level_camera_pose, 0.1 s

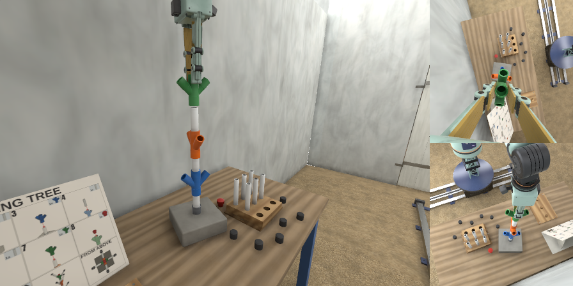R -70 -38 680, 0 100 0, 46 0 -89, 35. Camera 534, 0 27 96, 100 -1 0
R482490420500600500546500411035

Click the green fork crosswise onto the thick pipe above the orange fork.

R482493420500600500546500411000
